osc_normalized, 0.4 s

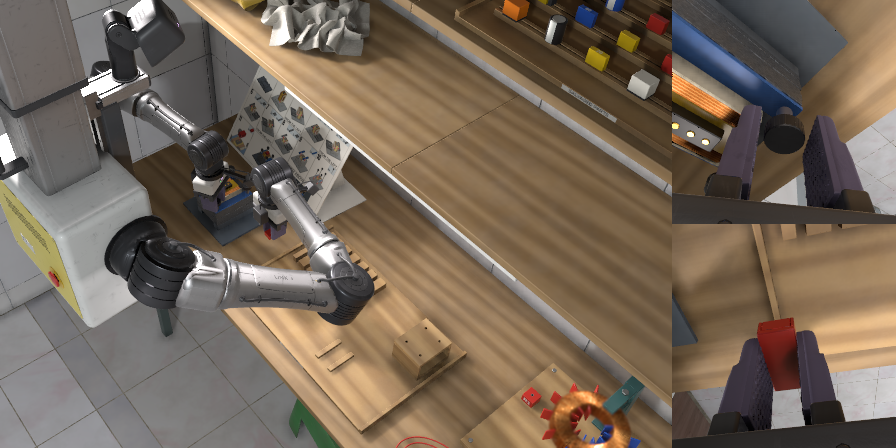R 417 -82 153, 0 0 -100, -6 -100 0, 20. L 386 122 109, 0 0 -100, -89 -45 0, 32. Base. Camera -344 -1048 1544, 47 47 -74, 73 -68 3

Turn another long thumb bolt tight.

[0.000, 0.000, 0.000, 0.000, 0.000, 0.000, 0.98, -0.032, -0.070, 0.005, 0.000, 0.000, 0.000, 0.32, 0.000, 0.000, 0.000]
